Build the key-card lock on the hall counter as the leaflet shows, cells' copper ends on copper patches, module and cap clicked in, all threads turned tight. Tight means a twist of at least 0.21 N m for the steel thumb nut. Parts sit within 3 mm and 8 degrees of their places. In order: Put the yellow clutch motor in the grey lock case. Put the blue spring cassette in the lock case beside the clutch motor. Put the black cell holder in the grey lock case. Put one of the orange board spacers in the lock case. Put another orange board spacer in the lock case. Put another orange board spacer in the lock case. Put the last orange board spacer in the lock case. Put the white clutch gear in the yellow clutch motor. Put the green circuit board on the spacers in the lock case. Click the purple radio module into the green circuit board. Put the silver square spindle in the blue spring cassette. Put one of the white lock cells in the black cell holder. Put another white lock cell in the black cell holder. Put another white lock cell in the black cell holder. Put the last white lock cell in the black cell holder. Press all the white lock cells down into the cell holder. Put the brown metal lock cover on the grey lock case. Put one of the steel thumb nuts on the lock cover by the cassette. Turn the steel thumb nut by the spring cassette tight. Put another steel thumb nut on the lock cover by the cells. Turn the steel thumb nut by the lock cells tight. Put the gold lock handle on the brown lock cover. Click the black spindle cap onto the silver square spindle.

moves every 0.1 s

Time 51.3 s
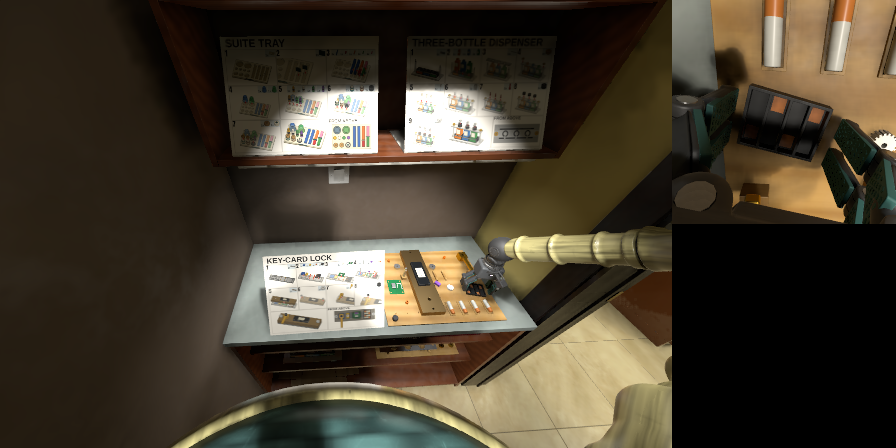C541 R646704388500600500402500517089e667561305

hold
R499499500
R499499499
hold
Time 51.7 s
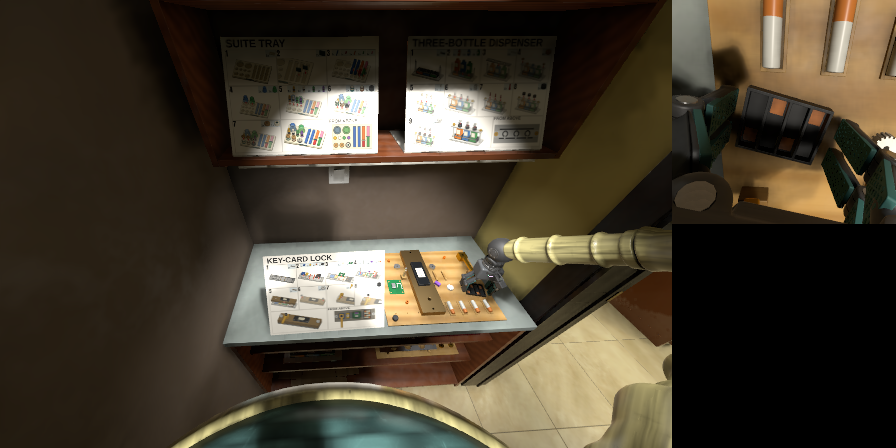C541 R646704388500600500402500517089e667562306

hold
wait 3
R499499500500500500476
hold
hold
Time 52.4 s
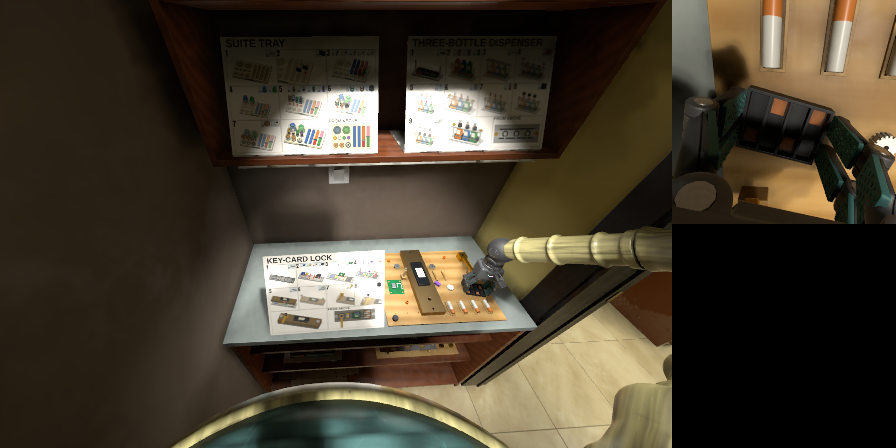C541 R646704389500600500402500517074e667562305

hold
hold
hold
R499485499
R498470500e507488484
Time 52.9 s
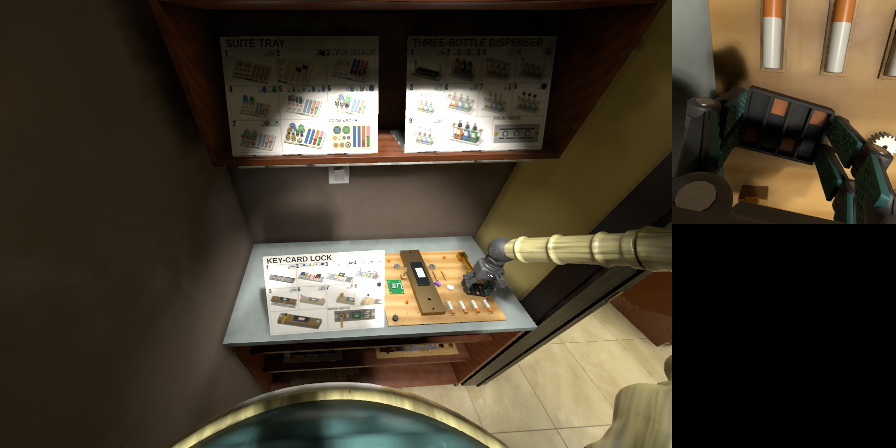C541 R646702388500600500402500517074e667561304

R490456503500496500500e507486483
R480452506500491500500e503484489
R464464513499484500500e492484509
R449482519499477499500e482486527
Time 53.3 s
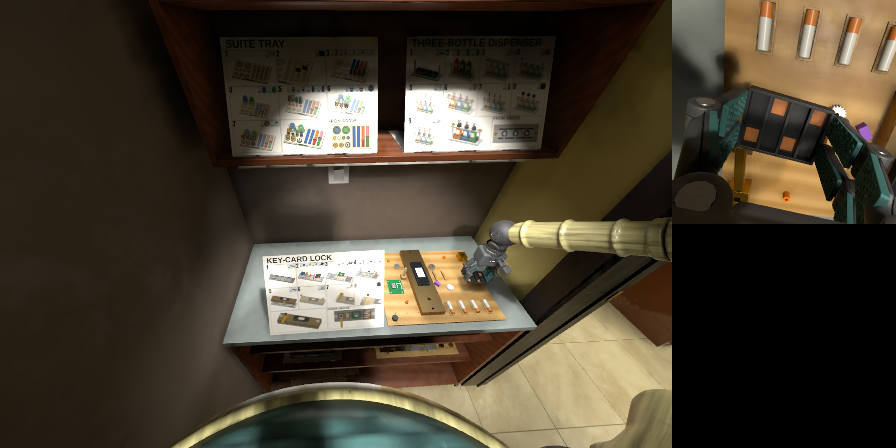C541 R638684392500600500400500504074e667554301

R442494523500473499500e475490538
R439497523500473500500e473493539
R440498522500473501500e472496538
R442498522500473501500e471499537
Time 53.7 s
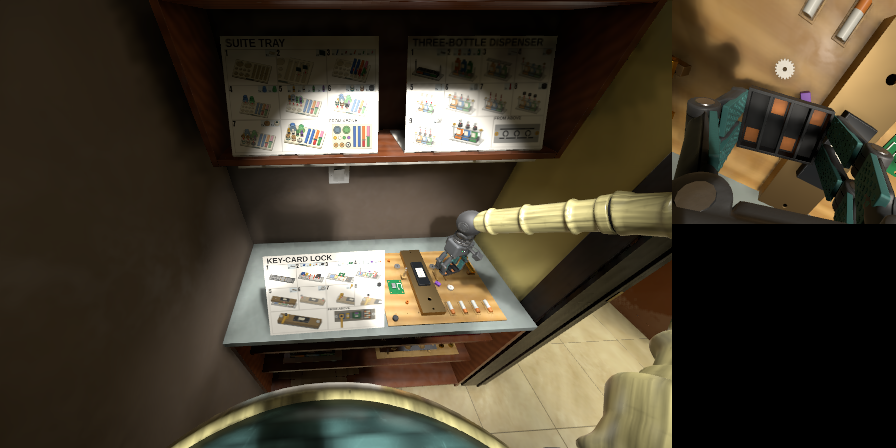C541 R613683401501600500407501464074e656550318

R443499522500473501500e469499536
R442500522500473500500e468501535
R442499523501473500500e468504533
R441498522501473500500e466504532
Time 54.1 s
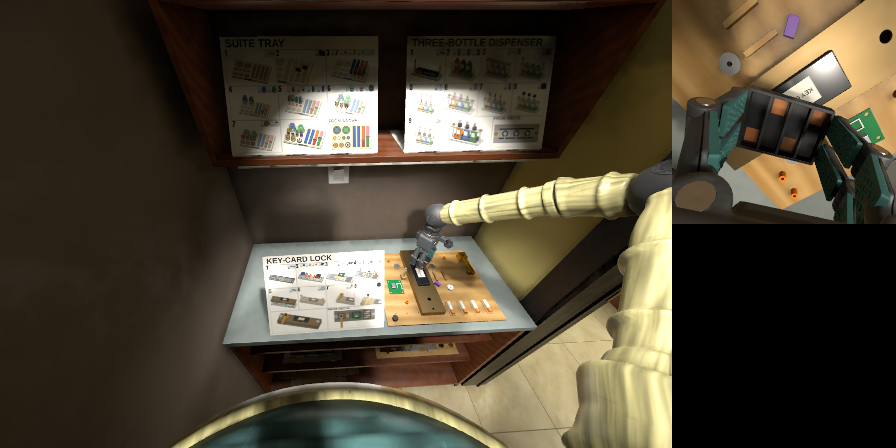C541 R588683411501600499429500429074e641551333

R441498521501474501500e464504531
R441498520500475501500e463505530
R441499517500478500500e463507528
R440499514501480500500e462506526
